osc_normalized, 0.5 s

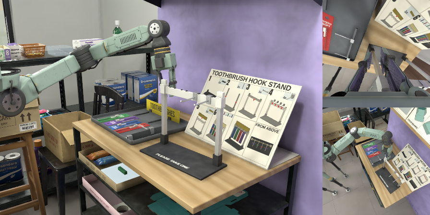R 802 -193 1041, 6 -21 -98, 57 -79 21, 23. Base. Camera 221 -1261 1350, 44 85 -29, 89 -46 0

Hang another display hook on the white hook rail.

[-0.161, 0.318, -0.450, 0.152, 0.124, -0.530, 0.61, 0.000, 0.000, 0.000]
